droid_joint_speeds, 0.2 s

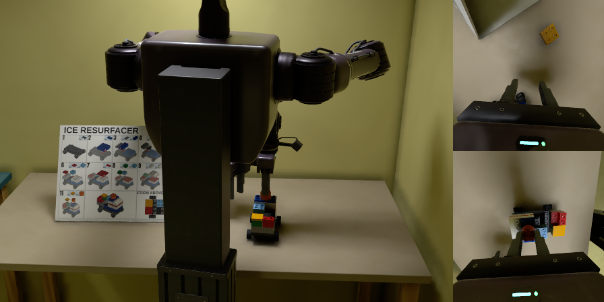R joints 90 29 -116 125 -69 -15 88, 305 -91 133, 1 0 -100, -100 -8 -1, 25. L joints 89 10 -122 98 -58 -6 67, 379 16 78, 0 0 -100, 94 -35 0, 45. Torso joints 811. Base. Camera -1221 -322 852, 91 21 -36, 22 -97 0

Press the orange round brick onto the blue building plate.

[0.04, 0.00, 0.04, 0.05, -0.04, 0.04, 0.05, 1.00, 0.00, 0.00, 0.00, 0.01, 0.00, 0.00, 0.00, 0.59, -0.001, 0.000, 0.000, 0.00]
